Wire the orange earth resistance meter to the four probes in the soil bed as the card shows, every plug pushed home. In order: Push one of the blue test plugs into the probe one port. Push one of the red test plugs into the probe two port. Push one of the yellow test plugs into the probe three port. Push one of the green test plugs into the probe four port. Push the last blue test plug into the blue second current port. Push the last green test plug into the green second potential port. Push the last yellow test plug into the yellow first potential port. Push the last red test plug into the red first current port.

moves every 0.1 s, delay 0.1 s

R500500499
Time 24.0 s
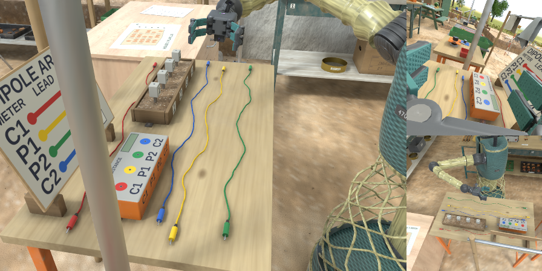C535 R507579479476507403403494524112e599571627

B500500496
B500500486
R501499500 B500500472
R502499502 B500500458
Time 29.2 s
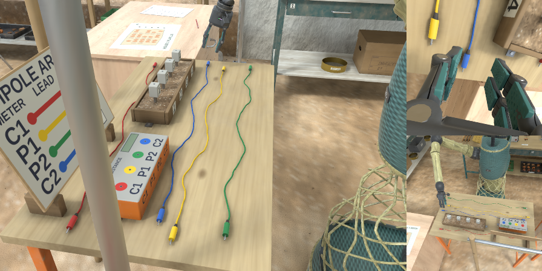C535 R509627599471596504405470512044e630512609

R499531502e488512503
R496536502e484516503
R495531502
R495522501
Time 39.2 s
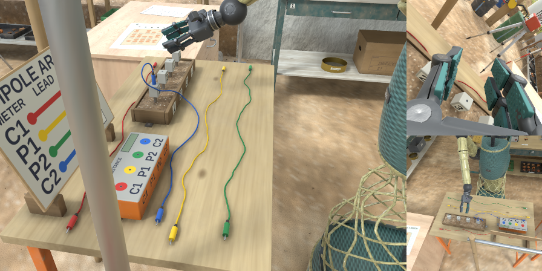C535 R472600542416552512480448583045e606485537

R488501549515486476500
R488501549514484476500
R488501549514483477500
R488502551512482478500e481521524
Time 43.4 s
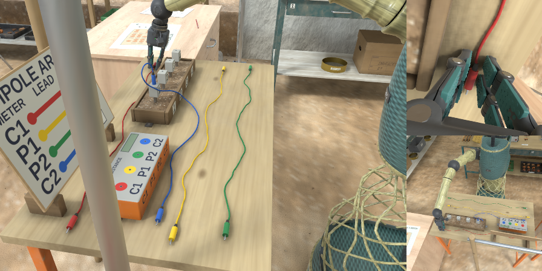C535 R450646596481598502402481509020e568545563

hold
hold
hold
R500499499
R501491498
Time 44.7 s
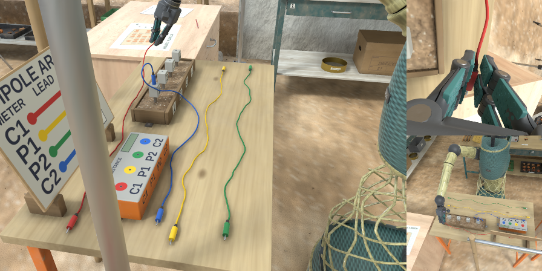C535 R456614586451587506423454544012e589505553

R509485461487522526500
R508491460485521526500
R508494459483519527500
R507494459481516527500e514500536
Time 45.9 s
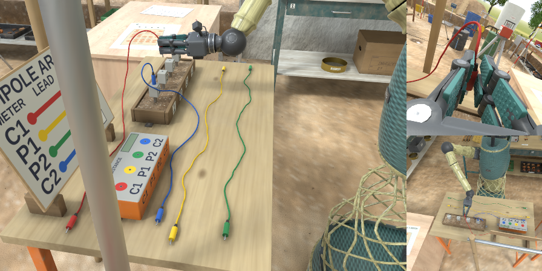C535 R470605529402505517516495599012e589519576

R500516492498499504500
R499508498
hold
hold
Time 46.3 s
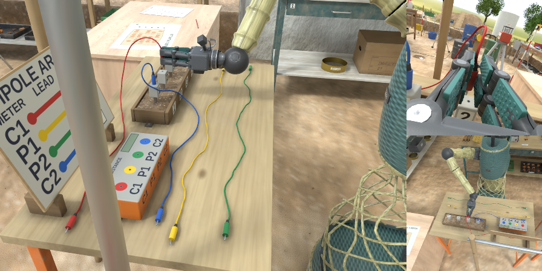C535 R470610526401500516516500599012e586524576

hold
hold
hold
R500500500
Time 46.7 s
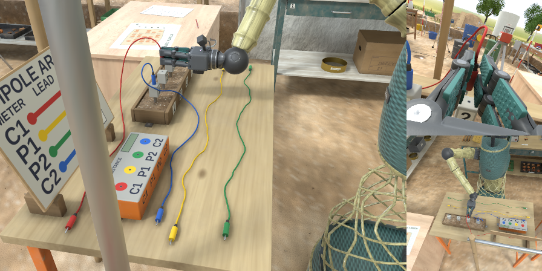C535 R470610526401500516516500599012e586524576

R500502502
R499505506
R498507507
R498507505
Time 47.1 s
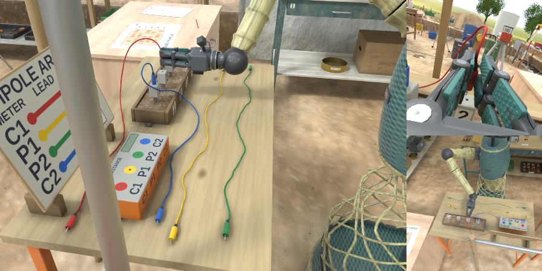C535 R470612528401500516516500599012e586525577

R500507501
R501508500
R501508500
R500505500
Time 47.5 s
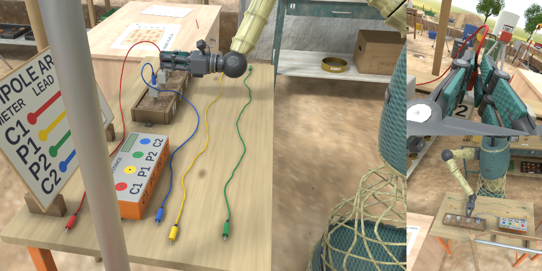C535 R469615528401500516516500599012e584528578

hold
hold
hold
R500505500
R499508500
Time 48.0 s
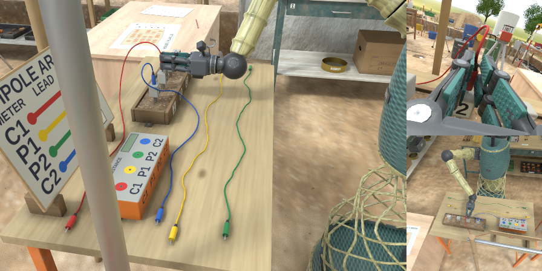C535 R469616528401500516516500599012e584528578

R499510500e495504496
R499511500
R499512500
R499510500
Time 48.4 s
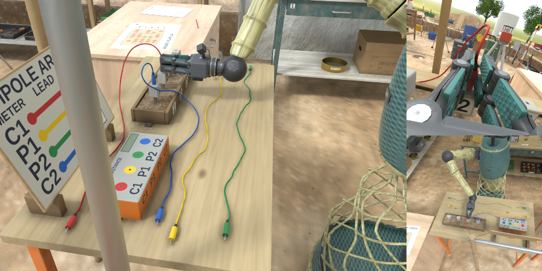C535 R470617528401499516516500599012e583530577

hold
hold
R499505500
R499502500
R499500500
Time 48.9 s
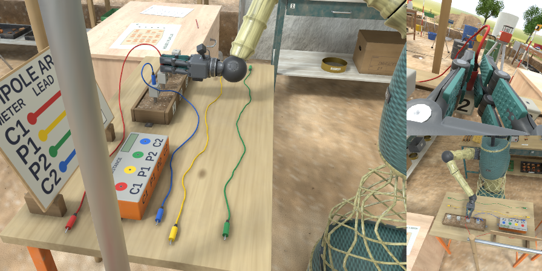C535 R469617528401499516516500599012e583529577

R500498500
hold
R500498500
hold
hold
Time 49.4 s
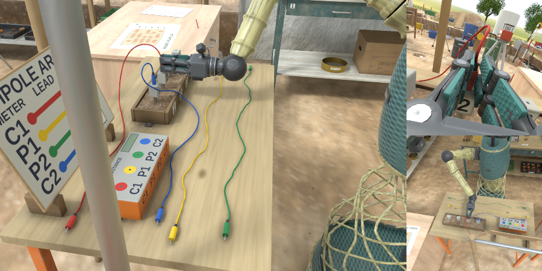C535 R469617528401500516516500599012e583529578

R500500500
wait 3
R500500500500500500533
hold
hold
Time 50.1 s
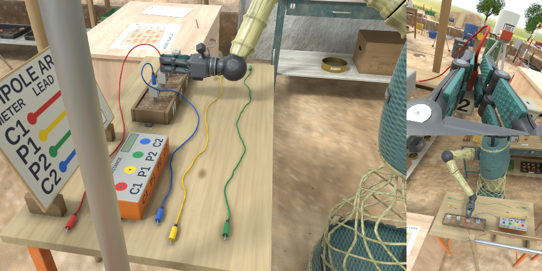C535 R469617528401500516516500599028e583529578

hold
hold
hold
R504499499
R512498498
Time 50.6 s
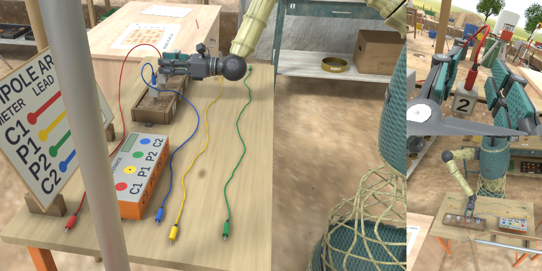C535 R469617528401500516516500599045e584529578

R522494496501500499500
R535486494504499496500e518475500
R541480498508496492500
R539480512514492485500e549460522
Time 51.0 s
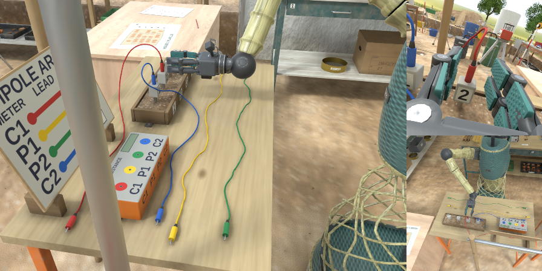C535 R481614526401504514514495599045e592518580

R533486526518489480500e562469541
R531497536520486477500e564471536
R529506537521483476500e558462512
R528509536522482475500
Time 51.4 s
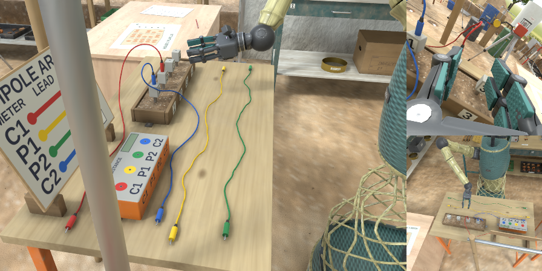C535 R496610539405530501491467594045e617504592

R528510535522482475500
R528510537522482475500
R528510538522482475500
R528509538522481474500
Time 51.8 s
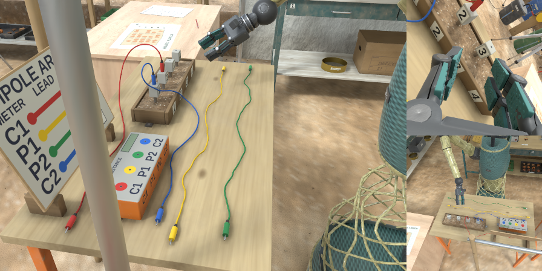C535 R508614555423563492451449571045e631487579

R528510538521481475500
R528511540520482476500
R529513543519482476500e488492469
R527515541516484479500e487500484
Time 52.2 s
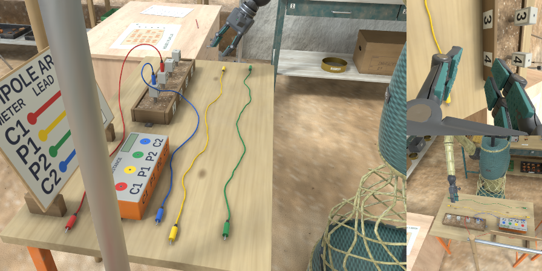C535 R521619572452588497418456536045e630480565

R521518535512487484500e485505494
R510519523507492490500e482508497
R502517510503497495500
R499509503502499498500
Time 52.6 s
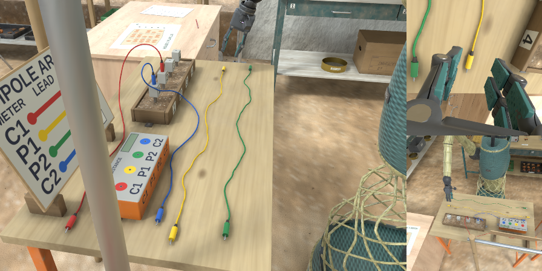C535 R529627585470595504406470516045e624482564

hold
hold
hold
hold
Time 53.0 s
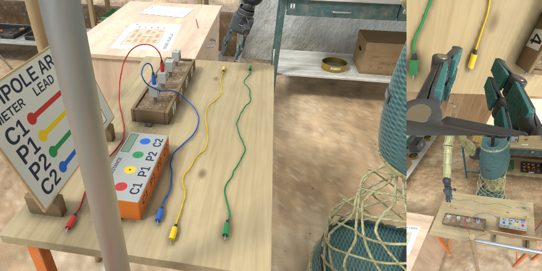C535 R529628585471596505406471515045e623483564

hold
R500499499
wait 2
R497508500500500500475
R494517500
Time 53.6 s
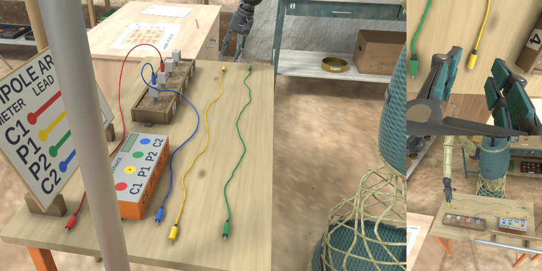C535 R528628585471596505406471515045e622483564

R491528501
R490533502500501500500
R491529502
R494521501500500500500
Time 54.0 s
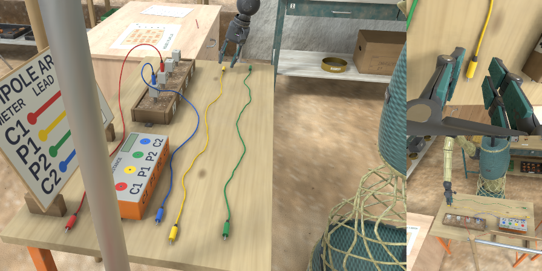C535 R525641586472596505406471516020e612491565

R496513500
R498508500
R499504500
hold
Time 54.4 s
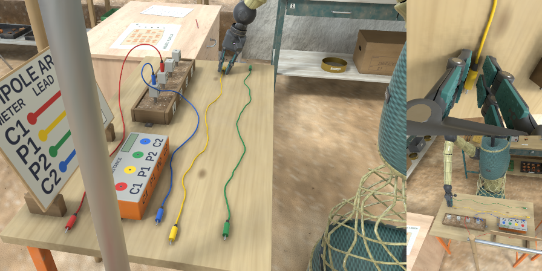C535 R523646586472596505406471516020e608493566

hold
R500502500500500500480
hold
hold
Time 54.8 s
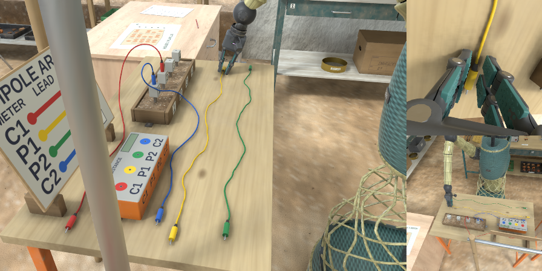C535 R523646586472596505405471516012e608493566

hold
R501496499
R503489497
R504475493500502502500
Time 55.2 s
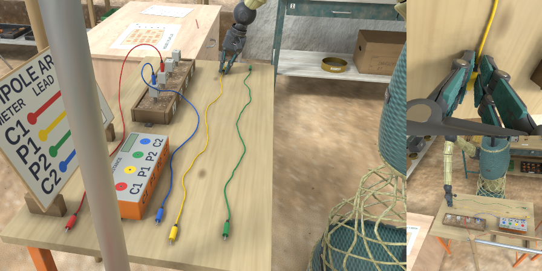C535 R523645586472596505406471516012e610492565

R505460487499505505500
R499455482497511510500
R488458478494518517500
R478468477492523522500
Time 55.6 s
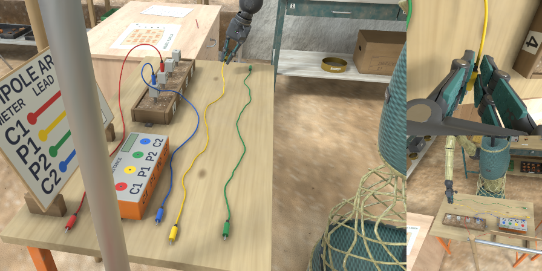C535 R523628579461592506413461529012e621481557

R473478478489524525500
R471483478487523527500e503502510
R471485481485522528500e499509523
R471487481482520528500e498517539
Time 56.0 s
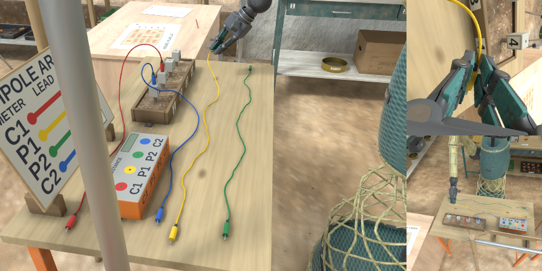C535 R512619570433573511448443563012e622481558

R471488480480518529500e495527554
R471488481479516530500e491538563
R470487481478513530500e487548565
R469487480476510530500e481556561
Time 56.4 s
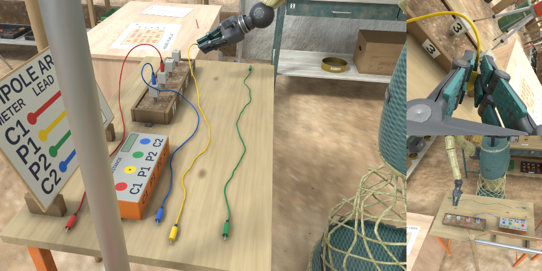C535 R499613561411544515492453588012e618495580

R467487479476508529500
R464489480478506527500
R461495483481503524500
R465501488486500518500
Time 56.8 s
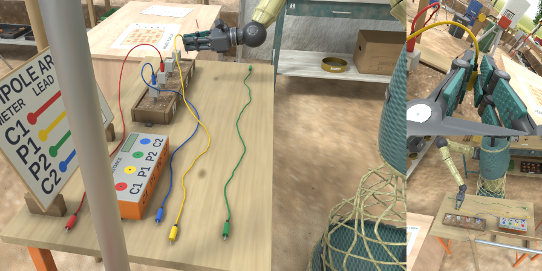C535 R486608553403515517514483598012e609513594

R474506495493499510500e478531504
R485506500497499504500e487515499
R494504500499500501500e495507500
Re499503501
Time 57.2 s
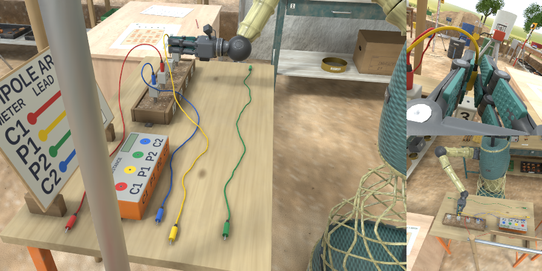C535 R474610550401500516516500599012e599527597

hold
hold
R500504504
R500507508
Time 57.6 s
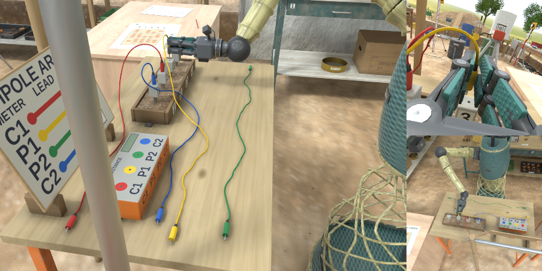C535 R474610550401500516516500599012e599528597

R500508506
R500507502
R500507499
R501508499
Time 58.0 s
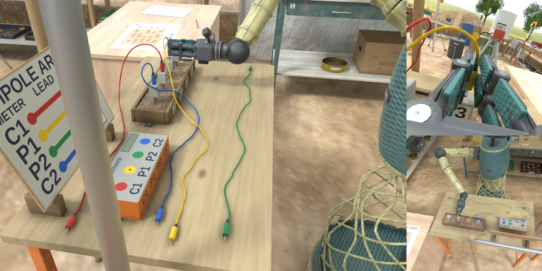C535 R474613552401500516516500599012e598531598

R501506500
hold
R500503500
hold
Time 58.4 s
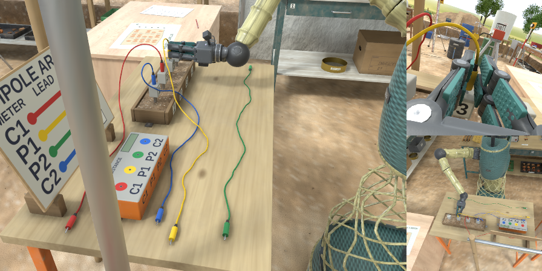C535 R474615552401499516516500599012e598532599

hold
R500505500500500500500
R500508500e496503498
R500510500
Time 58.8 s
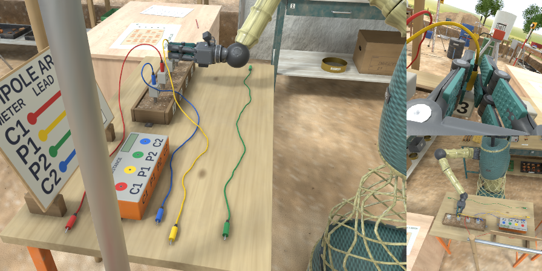C535 R474616552401499516516500599012e597533598

R499511500
R499512500
R499509500
hold
